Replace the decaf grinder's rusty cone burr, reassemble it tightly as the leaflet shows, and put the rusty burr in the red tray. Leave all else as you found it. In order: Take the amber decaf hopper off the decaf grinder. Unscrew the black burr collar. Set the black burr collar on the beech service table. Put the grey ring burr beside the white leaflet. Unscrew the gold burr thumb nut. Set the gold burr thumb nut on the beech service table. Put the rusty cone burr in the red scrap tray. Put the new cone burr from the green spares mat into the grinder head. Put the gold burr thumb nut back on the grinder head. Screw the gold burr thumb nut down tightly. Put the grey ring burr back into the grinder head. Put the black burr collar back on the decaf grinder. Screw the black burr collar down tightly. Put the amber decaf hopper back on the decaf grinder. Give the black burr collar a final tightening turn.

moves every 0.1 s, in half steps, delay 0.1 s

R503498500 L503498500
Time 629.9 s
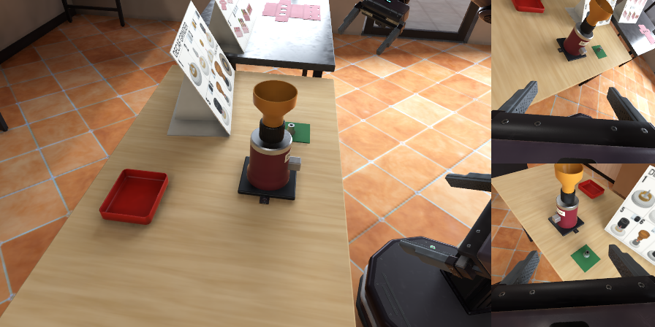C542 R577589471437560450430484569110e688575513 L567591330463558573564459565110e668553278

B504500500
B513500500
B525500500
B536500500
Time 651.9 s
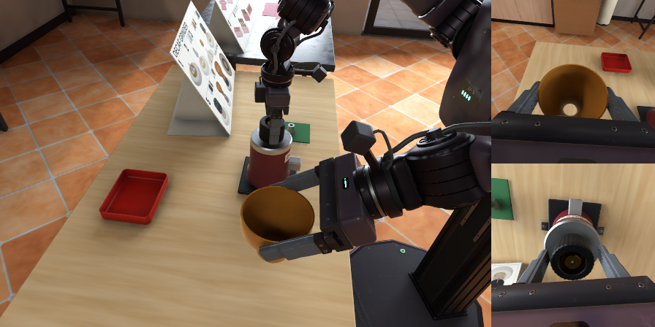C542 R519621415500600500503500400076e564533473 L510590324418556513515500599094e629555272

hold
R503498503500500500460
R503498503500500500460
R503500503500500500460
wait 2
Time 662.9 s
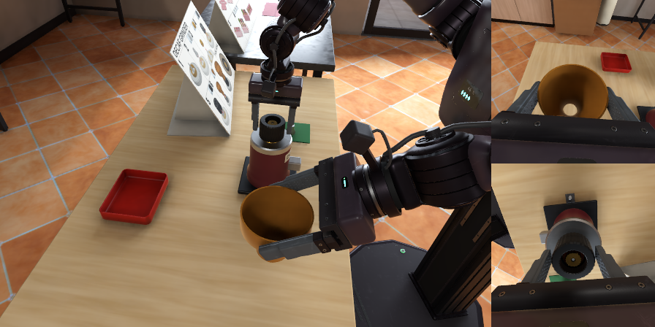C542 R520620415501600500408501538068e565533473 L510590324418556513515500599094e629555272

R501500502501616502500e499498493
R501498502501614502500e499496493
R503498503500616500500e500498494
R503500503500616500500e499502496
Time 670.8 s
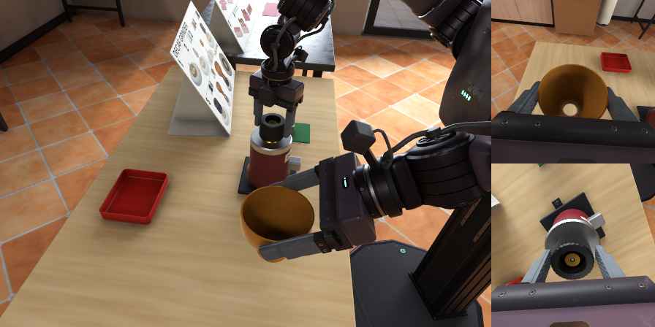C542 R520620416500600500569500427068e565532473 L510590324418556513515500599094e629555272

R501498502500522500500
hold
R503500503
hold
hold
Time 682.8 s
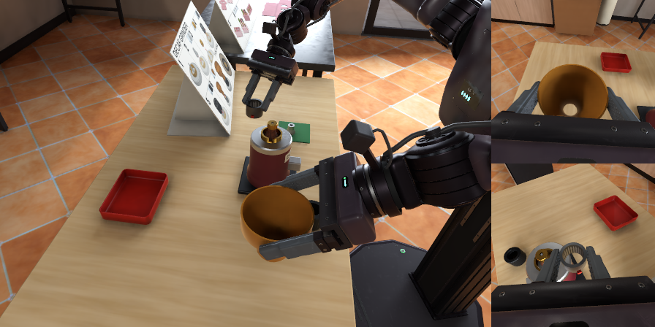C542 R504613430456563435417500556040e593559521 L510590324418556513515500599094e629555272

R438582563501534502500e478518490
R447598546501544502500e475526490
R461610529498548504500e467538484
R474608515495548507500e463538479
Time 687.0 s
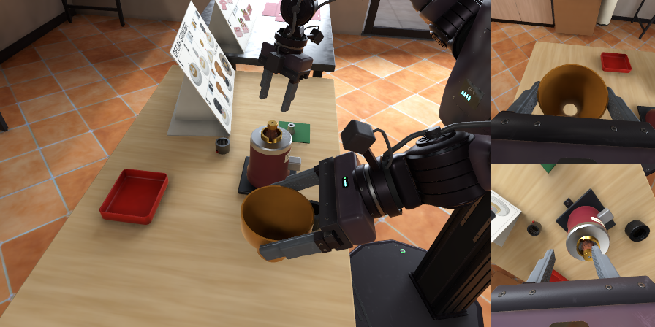C542 R520608423488599494555502417057e572528484 L510590324418556512515500599094e629555272

R501508462503582479500e471496419
R502532475504554486500
R502538490502528493500
R503532500500510500500
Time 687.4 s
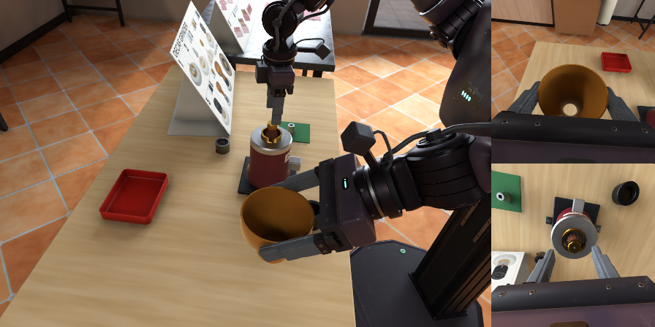C542 R519612415501600501505500400057e567529472 L510590324418556513515500599094e629555272

R504526505
R503522503
R503514500
hold
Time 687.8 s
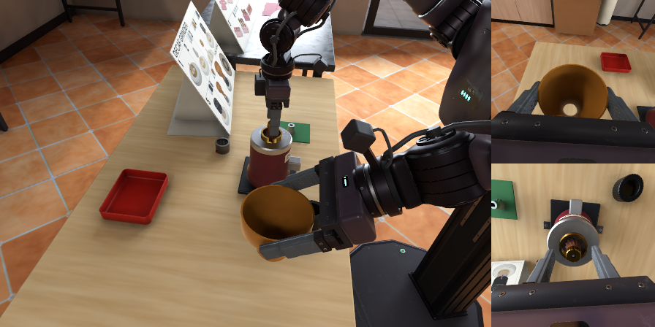C542 R519618415500600500502500400057e565532473 L510590324418556513515500599094e629555272

hold
hold
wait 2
R501500504
hold
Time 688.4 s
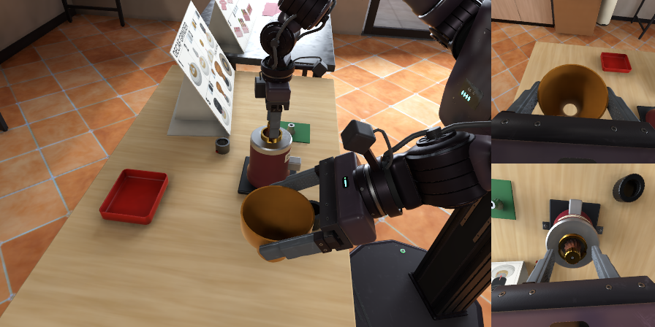C542 R519618415500600500503500400057e565532473 L510590324418556513515500599094e629555272

hold
hold
R503498503500500500460
R503498503500500500460
R501498502500500500460
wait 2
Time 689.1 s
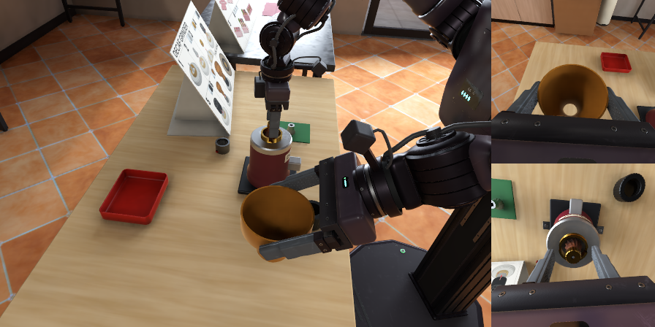C542 R519618415501600500503500400057e565532473 L510590324418556513515500599094e629555272

R503500503
hold
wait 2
R501498502500500500460
R501498502500500500471
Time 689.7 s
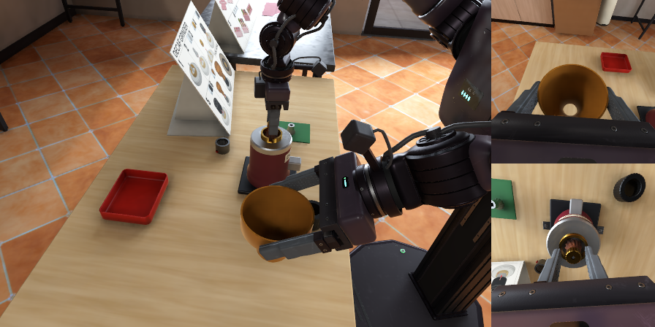C542 R519618415501600500503500400023e565532472 L510590324418556513515500599094e629555272

hold
hold
hold
R503498503500482500500
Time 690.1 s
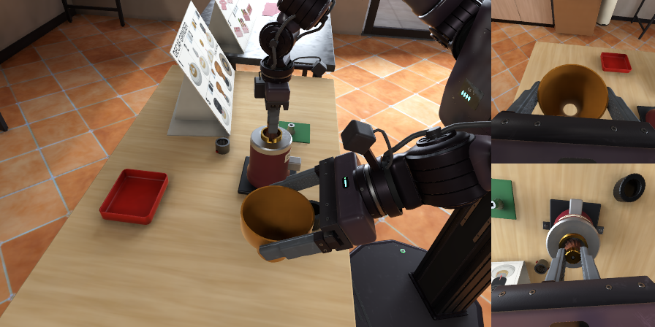C542 R519618415501600500503500400022e565532472 L510590324418556513515500599094e629555272

R503498503500436500500e505486490
R503498503500398500500
R503498503500384500500e511476482
R503498503499382498500
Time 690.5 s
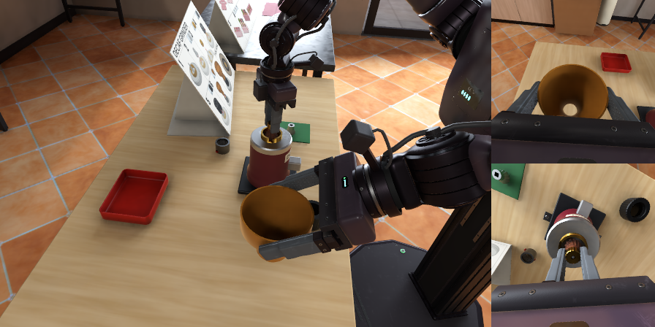C542 R519618415500600500554500416021e567528471 L510590324418556513515500599094e629555272

R503498503499382498500e505492490
R503498503499384498500e499502496
R503498503499384498500
R503498503499382498500e497500497
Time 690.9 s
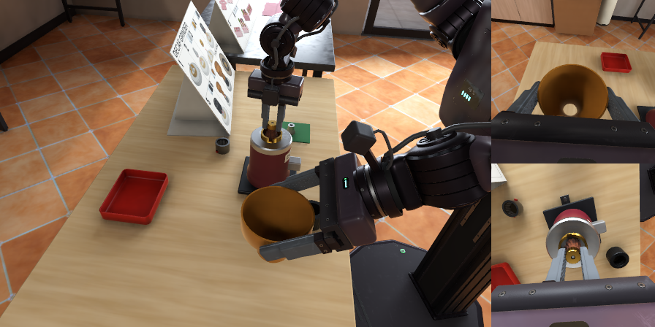C542 R519618415501600501599499490021e568526469 L510590324418556513515500599094e629555272

R503498503499382498500e494506500
R503498503499382498500e497504497
R501498504499382498500e497504497
R501498504499382498500e497502497
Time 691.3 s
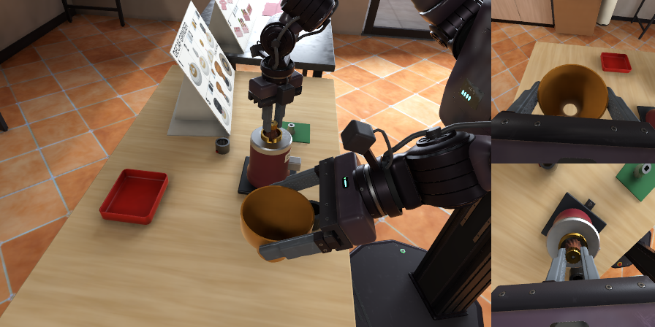C542 R519618415500600501570499572021e568526470 L510590324418556513515500599094e629555272

R501498504499384498500e498502494
R501498504500384500500e498502494
R501498504500382500500e498502494
R503498503499382498500e496502495
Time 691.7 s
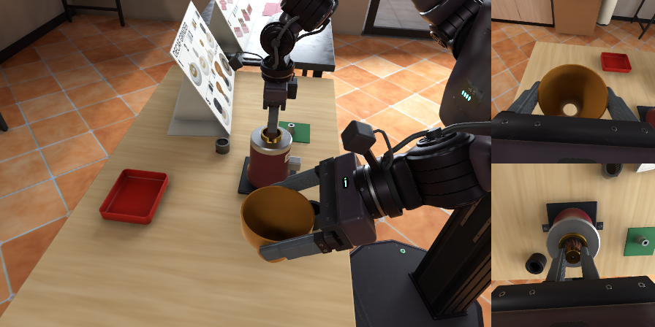C542 R519618415501600501488500599021e568526470 L510590324418556513515500599094e629555272

R503498503499382498500e498502494
R501498502499382498500e499500493
R501498502497382500500e497504497
R501498502497384500500e497502497
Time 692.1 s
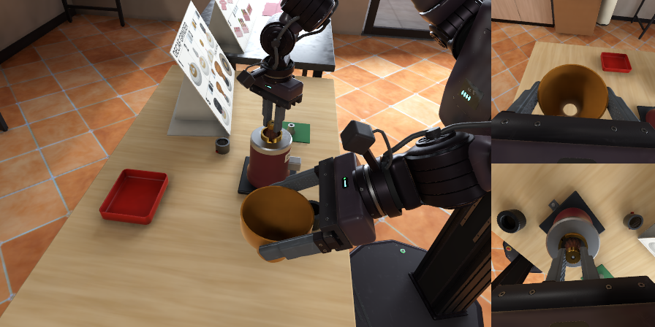C542 R519618416500600501415500552021e568526470 L510590324418556513515500599094e629555272

R503498503499382498500e497502497
R503498503499382498500e496506498
R503498503499382498500
R503498503499402498500
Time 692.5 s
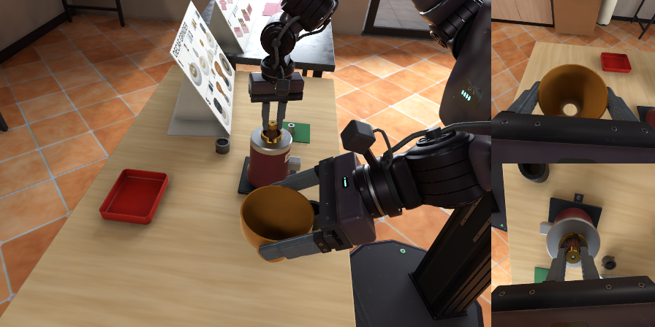C542 R519618416500600501406500466021e569525470 L510590324418556513515500599094e629555272

R503498503499448498500
hold
hold
R503498503500502500510
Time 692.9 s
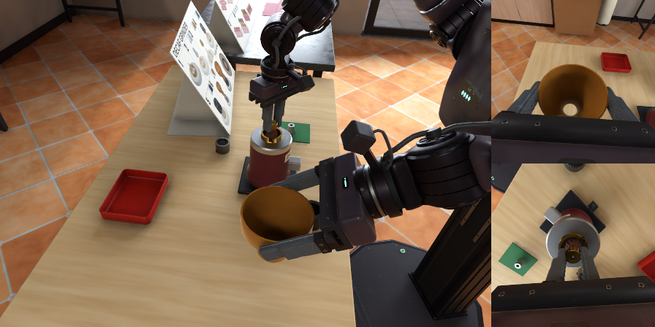C542 R519618416500600500423500436021e570524469 L510590324418556513515500599094e629555272

R503498503500504500500
R503498503499514498500
R503498503500530500500
R503498503500564500500
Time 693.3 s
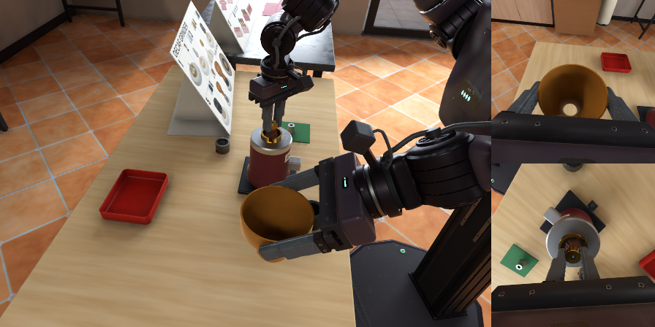C542 R519618416500600500418500443031e569525470 L510590324418556513515500599094e629555272

R503500500500598500500
R501500502500612500500
R501500502500614500500
R503500503500614500500
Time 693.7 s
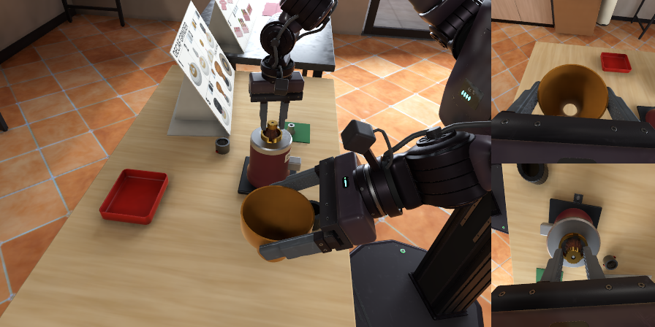C542 R519618416500600500401500512031e566530472 L510590324418556513515500599094e629555272

R503498503500614500500e495506497
R503498503500614500500e499496490
R504498502501616502500e498500491
R504500502501614502500e495504494
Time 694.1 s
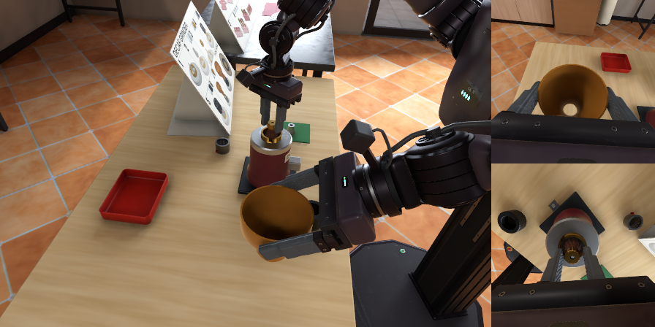C542 R519618416501600500445500584031e566531473 L510590324418556513515500599094e629555272

R501500502500614500500e495504494
R501500502500616500500e499500493
R503498503500616500500e498504494
R503498503500614500500e498502494
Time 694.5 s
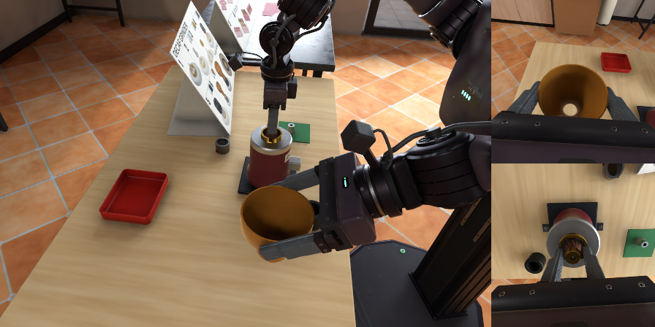C542 R519618415501600500530500596031e566531473 L510590324418556513515500599094e629555272

R503498503500614500500e496502495
R503498503501616502500e498498491
R503500503501616502500
R501500502500614500500e498504494
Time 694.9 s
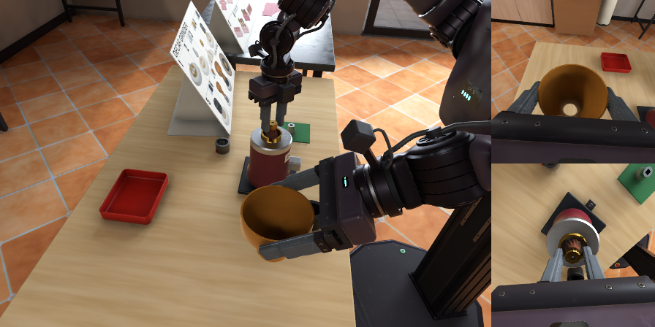C542 R519618416500600501592500538031e565532473 L510590324418556513515500599094e629555272

R501500502500614500500e501496492
R501498502500614500500e499498493
R504498502500614500500e496504495
R503498503500616500500e496504495
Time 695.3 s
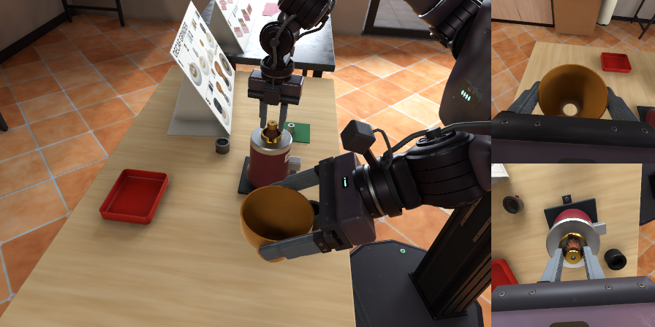C542 R519618415501600500589500454031e565531472 L510590324418556513515500599094e629555272

R503498503500616500500e496504495
R503500503500614500500e496502495
R501500502500606500500
R501498502500566500500
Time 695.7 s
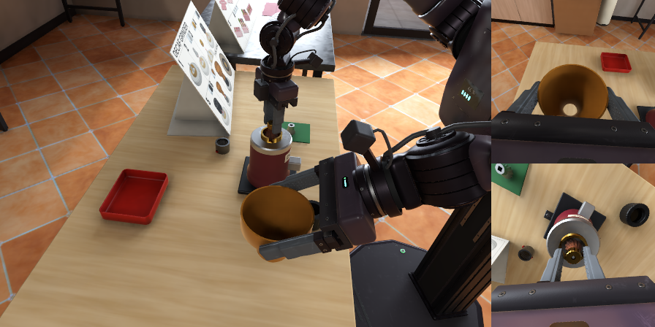C542 R519618416501600500522500402031e565532473 L510590324418556513515500599094e629555272

R503500503500524500500
hold
hold
R501498502500496500469
